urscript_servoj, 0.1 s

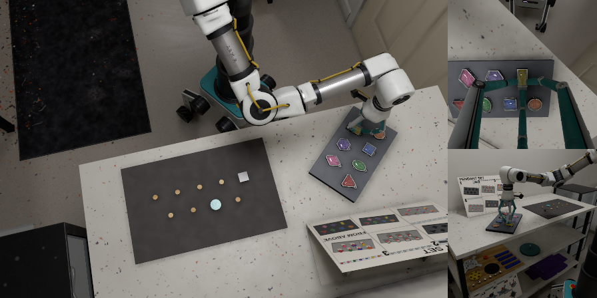R joints 49 16 -63 89 49 -100 -5, 572 -17 46, 0 0 -100, 41 91 0, 20, tips 0 -18 198, 14 8 198, -13 8 198. Torso joints 449. Base. Camera 544 -661 1242, -21 22 -95, 74 67 -1
servoj([0.8515, 0.2749, -1.1044, 1.5619, 0.8604, -1.7378, -0.0887])
rq_move(226)
set_thumb([0.000, -0.018, 0.198])
set_index([0.014, 0.008, 0.198])
set_middle([-0.013, 0.008, 0.198])
set_torso([0.449])
set_base([0.000, 0.000, 0.0000])

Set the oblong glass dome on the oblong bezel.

servoj([0.8446, 0.2746, -1.1028, 1.5607, 0.8551, -1.7344, -0.0739])
rq_move(247)
set_thumb([0.000, -0.009, 0.196])
set_index([0.003, 0.001, 0.194])
set_middle([-0.003, 0.003, 0.195])
set_base([0.000, 0.000, 0.0001])
